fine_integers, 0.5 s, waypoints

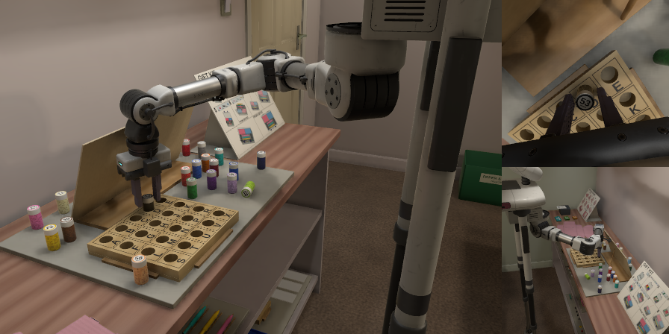R 702 -3 67, 6 -5 -100, -53 -85 1, 36. Base. Camera 188 767 525, 29 -87 -39, -95 -31 -1
70167,-250,6692,29921,-8532,1148,3617,0,0,0

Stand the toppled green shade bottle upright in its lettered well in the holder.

67842,-2477,12242,29000,-10208,2339,3617,9,-17,-5
